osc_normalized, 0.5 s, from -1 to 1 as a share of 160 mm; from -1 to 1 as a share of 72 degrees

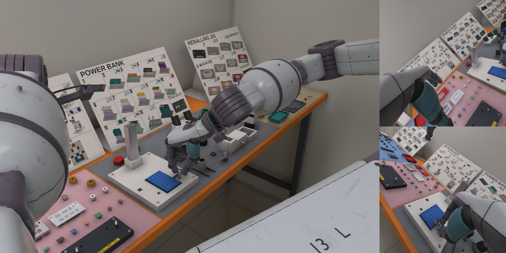R 676 83 53, 10 4 -99, 92 38 11, 0, tips 21 45 153, 24 73 154, 9 56 79. L 726 419 224, 0 0 -100, -94 34 0, 119, tips 22 14 152, 30 -130 154, 6 -130 154. Base. Camera 129 645 608, 59 -66 -47, -75 -66 -2

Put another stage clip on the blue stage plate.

[0.001, 0.001, -0.039, 0.000, 0.000, 0.000, 1.00, 0.000, 0.000, 0.000, 0.000, 0.000, 0.000, 0.000, 0.000, 0.000, 0.000, 0.000, 0.000, 0.000, 0.000, 0.000, -1.00, 0.000, 0.000, 0.000, 0.000, 0.000, 0.000, 0.000, 0.000, 0.000, 0.000, 0.000, 0.000]
